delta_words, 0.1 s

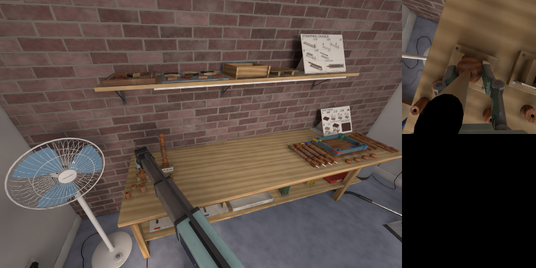R -425 760 810, -30 87 39, 80 2 59, 42. Base. Camera 872, 0 51 86, 100 0 0

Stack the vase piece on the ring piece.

R right 0 tipaway 0 open 18 B500500500
